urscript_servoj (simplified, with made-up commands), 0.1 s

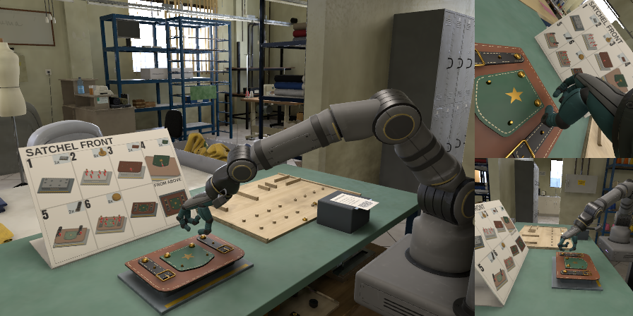R joints -72 38 -33 84 -1 26 32, 474 401 71, 7 3 -100, 94 34 7, 12, tips 14 22 91, 14 56 92, 5 37 62. Torso joints 505. Base. Camera -171 876 450, 70 -67 -24, -69 -72 -1
servoj([-1.2598, 0.6589, -0.5811, 1.4707, -0.0102, 0.4550, 0.5585])
rq_move(218)
set_thumb([0.014, 0.022, 0.091])
set_index([0.014, 0.056, 0.092])
set_middle([0.005, 0.037, 0.062])
set_torso([0.505])
set_base([0.000, 0.000, 0.0000])

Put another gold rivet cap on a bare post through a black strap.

servoj([-1.2570, 0.6484, -0.5810, 1.4716, -0.0123, 0.4629, 0.5524])
rq_move(217)
set_thumb([0.014, 0.021, 0.091])
